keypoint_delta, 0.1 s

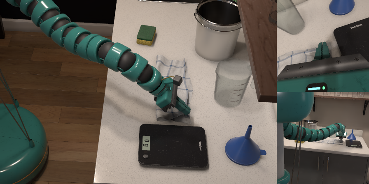R 205 1126 1076, 73 68 -10, -14 0 -99, 2. Camera 2078, 3 70 72, 100 -4 0

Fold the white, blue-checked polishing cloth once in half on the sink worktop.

R506517499500499493502499502
